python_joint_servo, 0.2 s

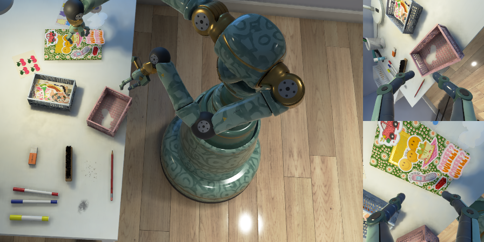R joints 32 82 -28 79 -97 87 2, 337 -493 100, -2 0 -100, -99 16 2, 49, tips 0 -30 97, 0 29 97. L joints 71 -17 -79 91 25 -98 73, 355 -220 151, 59 -22 -78, -73 26 -63, 24, tips 0 18 96, 0 -17 96. Torso joints 302. Camera 865 349 1669, -34 -22 -91, -72 68 11
right.servo_j([0.567, 1.434, -0.492, 1.386, -1.690, 1.524, 0.038])
right.gripper.move(0.049)
right.move_thumb(0.000, -0.030, 0.097)
right.move_index(0.000, 0.029, 0.097)
left.servo_j([1.237, -0.303, -1.385, 1.587, 0.442, -1.717, 1.272])
left.gripper.move(0.024)
left.move_thumb(0.000, 0.018, 0.096)
left.move_index(0.000, -0.017, 0.096)
torso.move(0.302)

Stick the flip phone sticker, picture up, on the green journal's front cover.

finish()
